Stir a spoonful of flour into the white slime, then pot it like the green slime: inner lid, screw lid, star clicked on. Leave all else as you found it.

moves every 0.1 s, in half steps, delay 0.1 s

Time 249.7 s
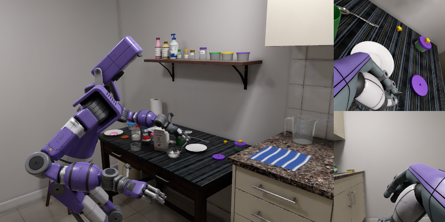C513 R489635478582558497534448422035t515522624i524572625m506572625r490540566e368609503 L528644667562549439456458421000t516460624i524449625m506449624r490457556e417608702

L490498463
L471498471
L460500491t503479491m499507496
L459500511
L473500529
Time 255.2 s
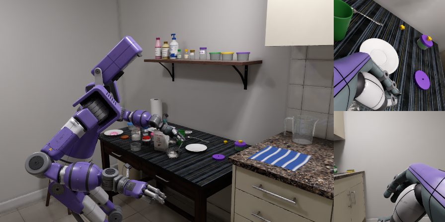C513 R489635478582558497534448422035t515522624i524572625m506572625r490540566e368609503 L521644665563549439456458421000t515460624i525450625m507447625r490457556e411606704

L542502495
L540494497i495511495m499508496
L522494510
L502496524
L496488523497496505500i497514494m500507497
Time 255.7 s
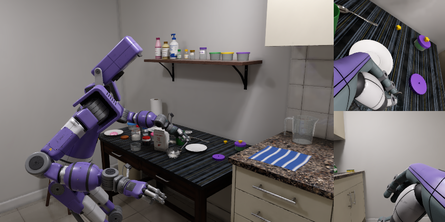C513 R489635478582558497534448422035t515522624i524572625m506572625r490540566e368609503 L529644666562549439456458421000t515460624i522448626m505448625r490457556e418609701

L498480511492494512500e509478515
L499472508489492516500e517474513
L499466508487490518500e518476511
L499468508487490517500
L499478506490494512500
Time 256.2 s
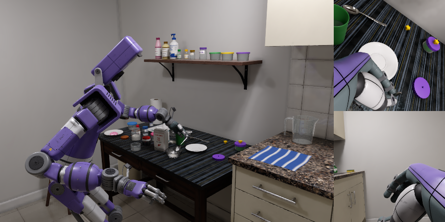C513 R489635478582558497534448422035t515522624i524572625m506572625r490540566e368609503 L528638670560551439468446422000t515460624i521448626m506448625r490457556e420603705

L501488504
hold
hold
L491502493504502497500
L482506489509506492500
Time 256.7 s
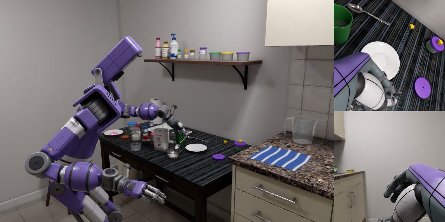C513 R489635478582558497534448422035t515522624i524572625m506572625r490540566e368609503 L528636670560552439471443423000t515460624i521448626m506448625r490457556e421602705

L473508486512508488500
L466508481516510485500t503480492m499508496
L462510480515512483500
L462510478515514483500
L462510480516514485500
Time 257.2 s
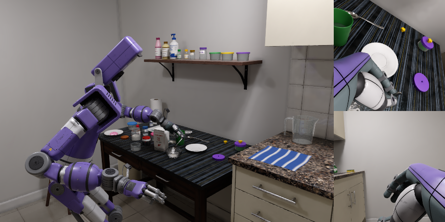C513 R489635478582558497534448422035t515522624i524572625m506572625r490540566e368609503 L519638666561552440457458420000t515460624i521448626m505448625r490457556e413601707

L464510482516512485500
L471508483512510488500
L480506487508506490500
L491510493
L500518498502502498500
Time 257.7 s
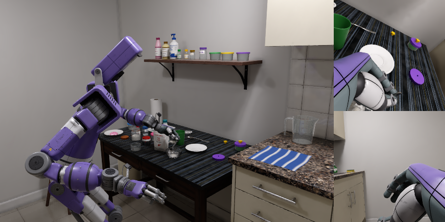C513 R489635478582558497534448422035t515522624i524572625m506572625r490540566e368609503 L512640661561552440446472420000t515460624i521448626m505448625r490457556e405601708

L510518500500502500500e508506497
L519512503t502480492
L527508503
L531508503
L535504504
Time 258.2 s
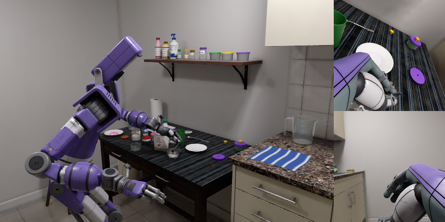C513 R489635478582558497534448422035t515522624i524572625m506572625r490540566e368609503 L516644662561552440445472421000t515460624i521448626m505449625r490457556e407604706

L537498504
L523488504
L502480502
L481480493
L466484481
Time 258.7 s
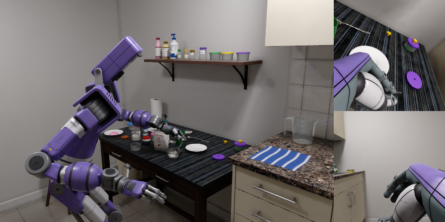C513 R489635478582558497534448422035t515522624i524572625m506572625r490540566e368609503 L521641662561552440445472421000t515460624i521448626m505449625r490457556e412606705

L463492474t501480492m500506497e481494505
L465502472e484500501
L481510483e489506498
L495516495e495508495
L507516505e501506496
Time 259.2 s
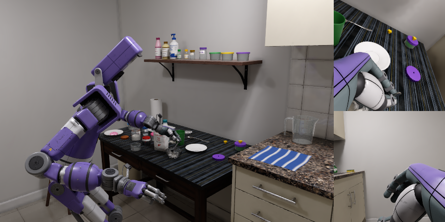C513 R489635478582558497534448422035t515522624i524572625m506572625r490540566e368609503 L514641657561552440445473421000t514460624i521449625m506448625r490457556e407605705

L514512512e506502499
L520510519
L524508522
L528504523
L527500526
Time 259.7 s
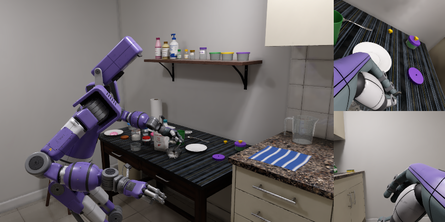C513 R489635478582558497534448422035t515522624i524572625m506572625r490540566e368609503 L518644661561552440445472421000t515460624i521448626m506449625r490457556e409606705

L508498525t500480492i500513494
L485496521
L468496502
L466498480i497510496
L482500465i496508497m500507496
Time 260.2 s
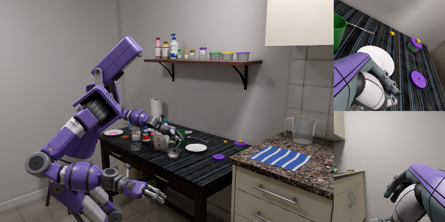C513 R489635478582558497534448422035t515522624i524572625m506572625r490540566e368609503 L516643664561552440445472421000t515460624i525449625m506448625r490457556e408603707

L501500457e512524486
L520500464
L537498477t501481492i497510496m499511494
L543500501
L536502520
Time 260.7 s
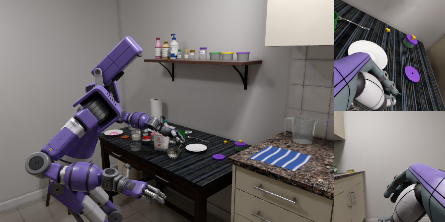C513 R489635478582558497534448422035t515522624i524572625m506572625r490540566e368609503 L520643656561552440445472421000t513459624i523449626m507447625r490457556e411609703

L519502537
L499502543
L483502533t503481492i498510495
L474502517
L480502489
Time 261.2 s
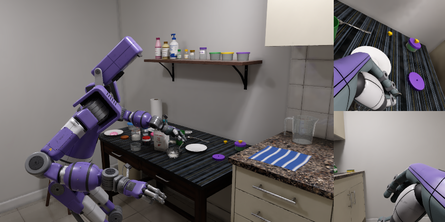C513 R489635478582558497534448422035t515522624i524572625m506572625r490540566e368609503 L522644665561552440445472421000t514460624i524449625m507447625r490457556e412606705

L489502469e501512492
L493500459i497509496e506516489
L493494461
L485494482
L477500506t505481492m498513493
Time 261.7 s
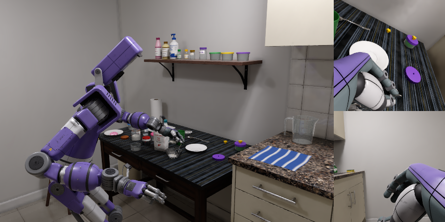C513 R489635478582558497534448422035t515522624i524572625m506572625r490540566e368609503 L518643657561552440445473421000t513459624i523450625m507446626r490457556e411608703

L481502521
L492502526
L513506516
L531508503t506481492
L542502495
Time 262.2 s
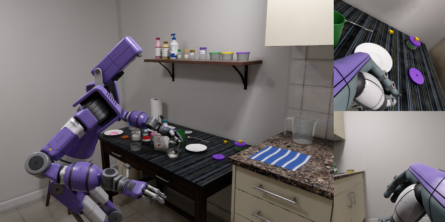C513 R489635478582558497534448422035t515522624i524572625m506572625r490540566e368609503 L517644661561552440445472421000t513459624i523450625m508447626r490457556e408605705

L540496497
L522496510
L503500520
L499500504e501492504
L501498484
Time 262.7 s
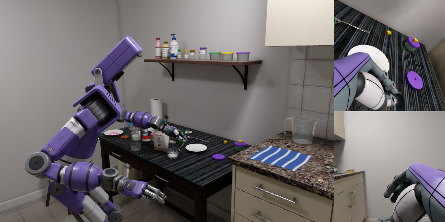C513 R489635478582558497534448422035t515522624i524572625m506572625r490540566e368609503 L523644663561552440445472421000t514460624i523449625m507448625r490457556e413607704

L487500486
L467504498
L458500505
L460496501
L478496490
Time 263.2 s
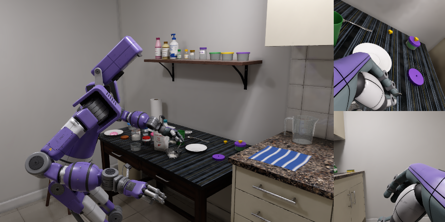C513 R489635478582558497534448422035t515522624i524572625m506572625r490540566e368609503 L517644661561552440445473421000t514460624i523449625m507447625r490457556e409606705

L498500478t506480492
L516500475
L524500484
L520502509
L511506531e502484512
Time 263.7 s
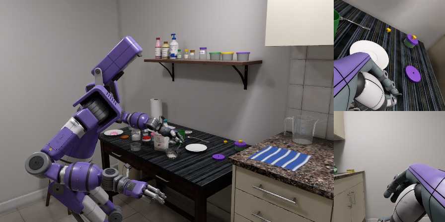C513 R489635478582558497534448422035t515522624i524572625m506572625r490540566e368609503 L519644657561552440445473421000t514460624i523449625m507447625r490457556e410609703

L507502541e497474519
L507498539
L515498518
L522500496
L517500491
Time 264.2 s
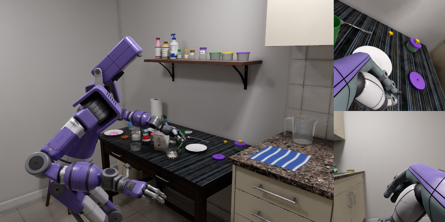C513 R489635478582558497534448422035t515522624i524572625m506572625r490540566e368609503 L522644664561552440445472421000t516460624i523448625m507448625r490457556e411605705

hold
hold
hold
hold
hold
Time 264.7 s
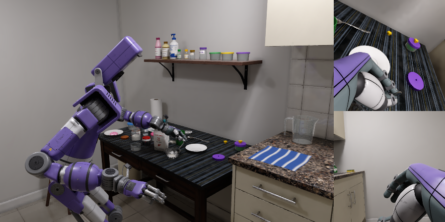C513 R489635478582558497534448422035t515522624i524572625m506572625r490540566e368609503 L523644664561552440445472421000t516460624i523448625m507448625r490457556e413606704

hold
hold
hold
hold
hold
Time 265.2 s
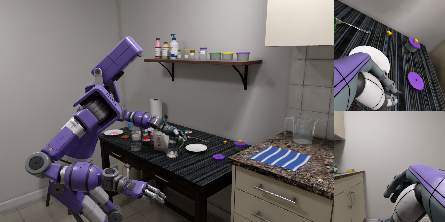C513 R489635478582558497534448422035t515522624i524572625m506572625r490540566e368609503 L523644664561552440445472421000t516460624i523448625m507448625r490457556e413606704

hold
hold
hold
hold
hold
hold
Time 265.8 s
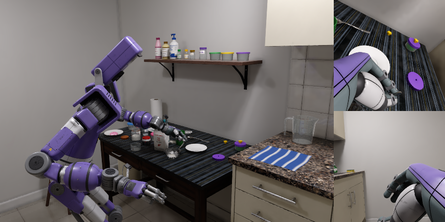C513 R489635478582558497534448422035t515522624i524572625m506572625r490540566e368609503 L523644664561552440445472421000t516460624i523448625m507448625r490457556e413606704

hold
hold
hold
hold
hold
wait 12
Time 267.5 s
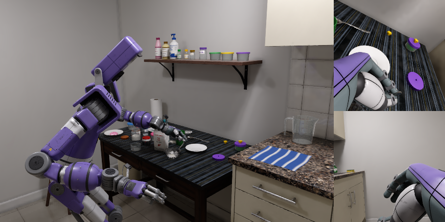C513 R489635478582558497534448422035t515522624i524572625m506572625r490540566e368609503 L523644664561552440445472421000t516460624i523448625m507448625r490457556e413606704

hold
hold
hold
hold
hold
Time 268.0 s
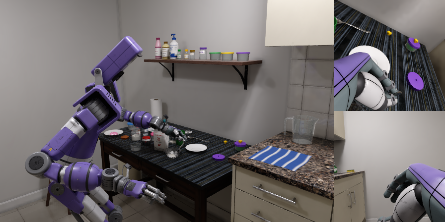C513 R489635478582558497534448422035t515522624i524572625m506572625r490540566e368609503 L523644664561552440445472421000t516460624i523448625m507448625r490457556e413606704

hold
hold
hold
hold
hold
hold
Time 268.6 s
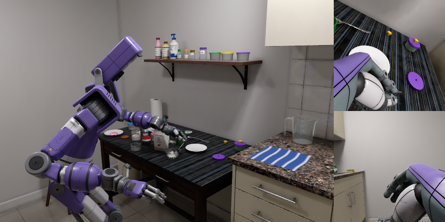C513 R489635478582558497534448422035t515522624i524572625m506572625r490540566e368609503 L523644664561552440445472421000t516460624i523448625m507448625r490457556e413606704

hold
hold
hold
hold
hold
hold
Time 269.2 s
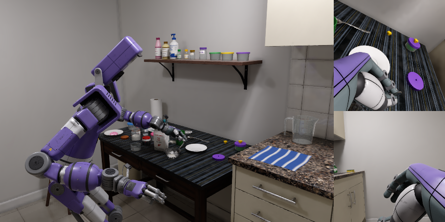C513 R489635478582558497534448422035t515522624i524572625m506572625r490540566e368609503 L523644664561552440445472421000t516460624i523448625m507448625r490457556e413606704

hold
hold
hold
hold
hold
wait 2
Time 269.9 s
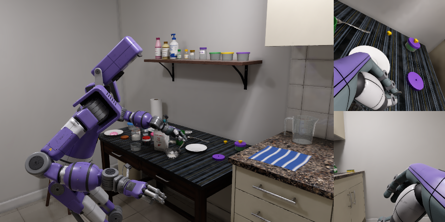C513 R489635478582558497534448422035t515522624i524572625m506572625r490540566e368609503 L523644664561552440445472421000t516460624i523448625m507448625r490457556e413606704

hold
hold
hold
hold
hold
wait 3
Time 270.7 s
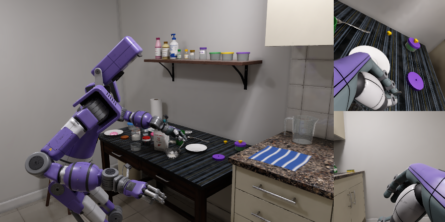C513 R489635478582558497534448422035t515522624i524572625m506572625r490540566e368609503 L523644664561552440445472421000t516460624i523448625m507448625r490457556e413606704

hold
hold
hold
hold
hold
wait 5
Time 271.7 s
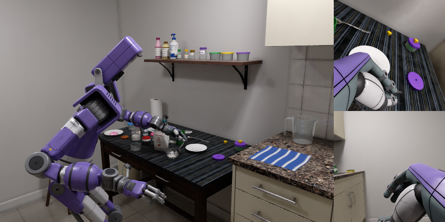C513 R489635478582558497534448422035t515522624i524572625m506572625r490540566e368609503 L523644664561552440445472421000t516460624i523448625m507448625r490457556e413606704

hold
hold
hold
hold
hold
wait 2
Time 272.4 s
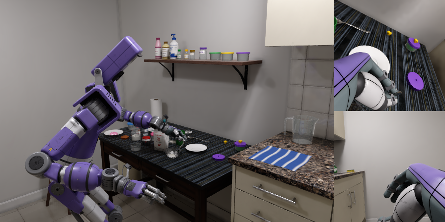C513 R489635478582558497534448422035t515522624i524572625m506572625r490540566e368609503 L523644664561552440445472421000t516460624i523448625m507448625r490457556e413606704

hold
hold
hold
hold
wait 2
L468496503505504493500
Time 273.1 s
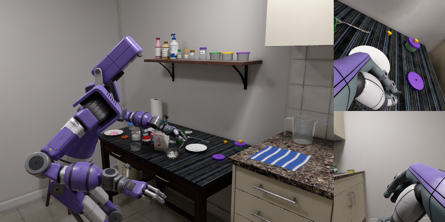C513 R489635478582558497534448422035t515522624i524572625m506572625r490540566e368609503 L523644664561552440445472421000t516460624i523448625m507448625r490457556e413606704

L437492501512508486500
L429488490513510482500
L435488477513510482500e442486506
L456494469508506488500t503480492i498509496e465498498
L475496464e484512491
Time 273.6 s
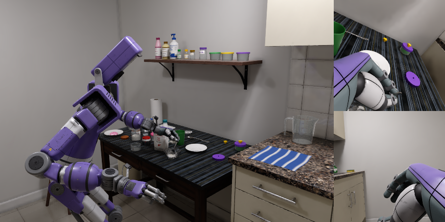C513 R489635478582558497534448422035t515522624i524572625m506572625r490540566e368609503 L510642662563550441438487423000t516460624i523449625m507448625r490457556e400603707

L493498459
L505500461t505480492i498507497
L517506483
L526512508
L528510520
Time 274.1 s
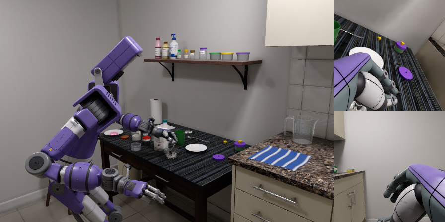C513 R489635478582558497534448422035t515522624i524572625m506572625r490540566e368609503 L508642653564549441437489423000t516460624i524448625m507448625r490457556e400608703

L528506523t503481492i498510496m498510494
L528500523
L528496520t501481492i497511496m498508496
L518498501m499507497
L507500481
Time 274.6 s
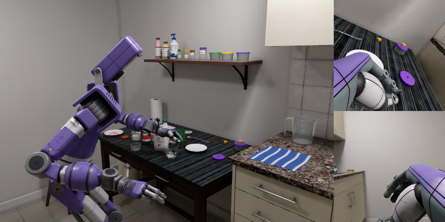C513 R489635478582558497534448422035t515522624i524572625m506572625r490540566e368609503 L516643659564549440437489423000t518459624i525447626m506450624r490457556e404608703

L493498469m500506497
L482498467e497508494
L473498474e488500502
L467494485e479494506
L465494498e473488509
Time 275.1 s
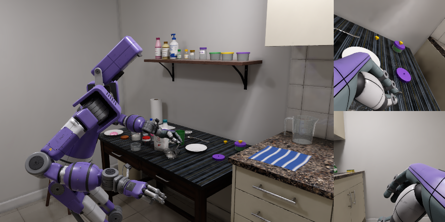C513 R489635478582558497534448422035t515522624i524572625m506572625r490540566e368609503 L514642652564549441437489423000t516459624i524448626m505448625r490457556e404611701

L471496507m500510495
L492504514
L518510519
L528510522
L528506523
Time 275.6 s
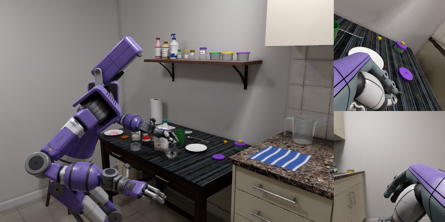C513 R489635478582558497534448422035t515522624i524572625m506572625r490540566e368609503 L510642654564549441437489423000t516459624i524448626m505448625r490457556e401609703

L528502523t501482493m501507496
L524498522
L502496522t500482492i497512495
L477496522
L461494511t499482493m499508496
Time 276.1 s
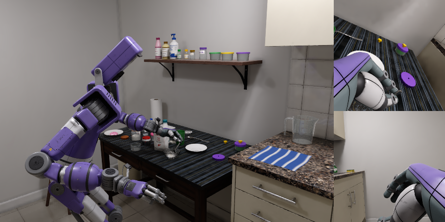C513 R489635478582558497534448422035t515522624i524572625m506572625r490540566e368609503 L515643660564549440437489423000t517459624i524447626m506449625r490457556e404607704

L459492497e472476513
L468494481
L480498467
L495500458t501481492i498509496m499510494
L507500460
